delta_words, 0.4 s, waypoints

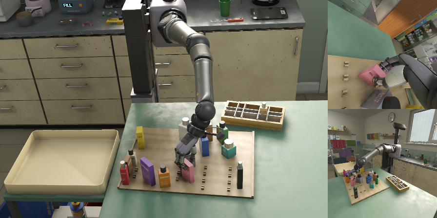R -4 1021 1129, -1 100 0, -82 0 -57, 19, tips 13 24 105, 20 55 106, 5 55 105, -8 34 56. Base. Camera 1102, -5 57 82, 100 8 0

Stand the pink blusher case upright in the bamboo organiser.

R right 0 close 17t500506499i499496499m500497500r500500498 B500500500
